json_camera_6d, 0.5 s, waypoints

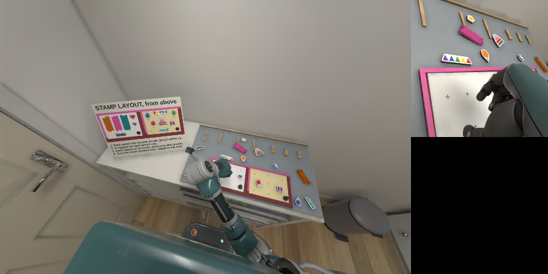R 60 167 643, 0 59 81, 82 -46 33, 25, tips 15 19 124, 15 74 125, 6 44 74, -10 40 66, -22 39 60. Base. Head 14 54. Camera 696, 0 -59 -81
{"arm": {"position": [0.060, 0.167, 0.643], "rotation": [-0.568, -0.664, 0.485, 0.823, -0.462, 0.331], "gripper": 0.025, "thumb": [0.015, 0.019, 0.124], "index": [0.015, 0.074, 0.125], "middle": [0.006, 0.044, 0.074], "ring": [-0.010, 0.040, 0.066], "little": [-0.022, 0.039, 0.060]}, "base": [0.000, 0.000, 0.000], "head": [0.245, 0.942]}

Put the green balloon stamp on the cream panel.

{"arm": {"position": [-0.045, 0.178, 0.663], "rotation": [-0.686, -0.585, 0.433, 0.728, -0.552, 0.406], "gripper": 0.025, "thumb": [0.015, 0.019, 0.124], "index": [0.015, 0.074, 0.125], "middle": [0.006, 0.044, 0.075], "ring": [-0.010, 0.040, 0.066], "little": [-0.021, 0.039, 0.059]}, "base": [0.000, 0.000, 0.000], "head": [0.246, 0.942]}
